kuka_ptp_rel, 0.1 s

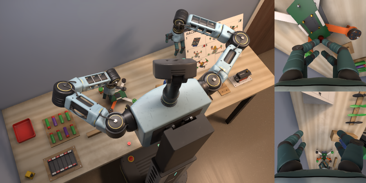R joints 103 68 -92 115 -82 97 47, 422 -281 269, 0 0 -100, -100 1 0, 85, tips 19 -51 131, 19 50 131, -19 51 131, -19 -50 131. L joints 95 38 -121 117 -107 70 -131, 397 153 70, 10 14 -99, -83 56 -1, 4, tips 18 11 131, 19 -9 130, -19 -10 131, -19 10 131. Torso joints 734. Base. Camera -325 367 1477, 42 -24 -88, -45 -89 3

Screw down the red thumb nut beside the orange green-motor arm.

R: GRIP(85.2)
L: PTP_REL {A1 0.48, A2 0.23, A3 -0.55, A4 0.47, A5 -0.63, A6 -1.14, A7 -5.46}
L: GRIP(8.5)
